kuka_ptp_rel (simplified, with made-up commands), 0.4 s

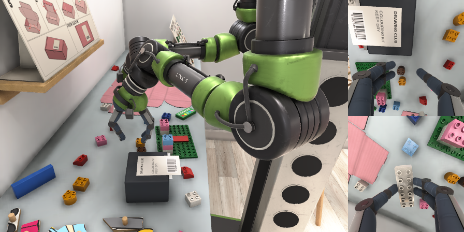R joints -22 -15 103 -41 -71 -103, 414 -162 835, 10 1 -99, -70 72 -6, 27, tips 0 -23 145, 12 21 146, -12 21 146. L joints -46 -20 114 -34 -73 -117, 320 54 864, -1 -1 -100, 98 22 -1, 43, tips 0 31 145, 12 -30 146, -12 -30 146. Torso joints 729. Base. Camera 103 621 1281, 15 -85 -50, -98 -20 3

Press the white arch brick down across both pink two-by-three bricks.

R: PTP_REL {A1 -9.39, A2 -10.35, A3 9.42, A4 7.58, A5 9.33, A6 -19.56}
R: GRIP(11.8)
L: PTP_REL {A1 21.80, A2 3.42, A3 -5.15, A4 14.89, A5 13.73, A6 -28.23}
